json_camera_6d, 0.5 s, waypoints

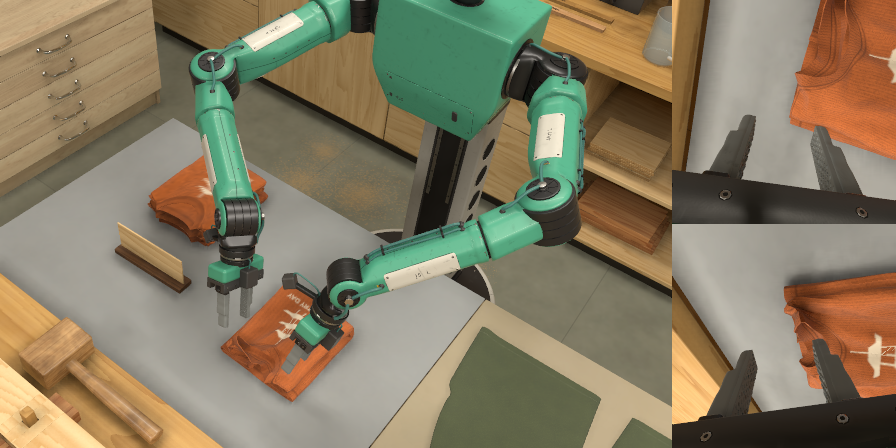R -203 183 1473, -8 94 33, 60 -22 77, 50. L -75 259 1410, -46 74 49, 47 -27 84, 49. Base. Camera 1304, 8 -69 -72
{"right": {"position": [-0.203, 0.183, 1.473], "rotation": [-0.794, -0.264, 0.548, 0.602, -0.219, 0.768], "gripper": 0.050}, "left": {"position": [-0.075, 0.259, 1.410], "rotation": [-0.754, -0.617, 0.227, 0.473, -0.269, 0.839], "gripper": 0.049}, "base": [0.000, 0.000, 0.000]}

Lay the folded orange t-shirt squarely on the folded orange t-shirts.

{"right": {"position": [-0.138, 0.123, 1.527], "rotation": [-0.817, -0.274, 0.507, 0.569, -0.251, 0.783], "gripper": 0.058}, "left": {"position": [-0.017, 0.201, 1.463], "rotation": [-0.699, -0.661, 0.273, 0.547, -0.248, 0.800], "gripper": 0.058}, "base": [0.000, 0.000, 0.000]}
